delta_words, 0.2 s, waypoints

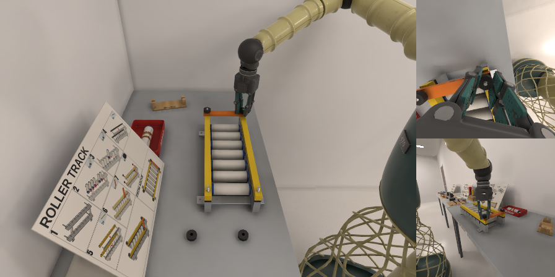R 150 553 870, 0 100 0, 86 0 -52, 24. Base. Camera 665, 1 63 77, 100 -2 0

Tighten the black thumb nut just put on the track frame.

R right 0 tipaway 0 open 12 B500500500
